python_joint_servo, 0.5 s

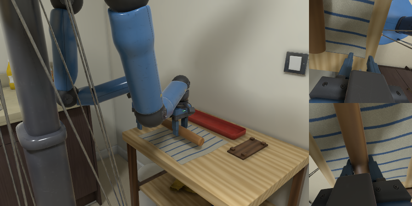R joints -31 12 86 0 -98 -59, 447 9 49, -1 0 -100, 100 0 -1, 40. L joints -17 -14 116 0 -103 -73, 337 138 63, 0 0 -100, -100 0 0, 39. Torso joints 789. Base. Camera -226 -747 559, 54 77 -35, 81 -59 -2
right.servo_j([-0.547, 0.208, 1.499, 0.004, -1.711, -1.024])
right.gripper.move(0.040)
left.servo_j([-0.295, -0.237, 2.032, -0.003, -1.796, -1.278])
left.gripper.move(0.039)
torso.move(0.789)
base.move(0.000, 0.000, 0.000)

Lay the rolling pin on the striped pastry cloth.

right.servo_j([-0.557, 0.218, 1.391, 0.004, -1.613, -1.014])
right.gripper.move(0.034)
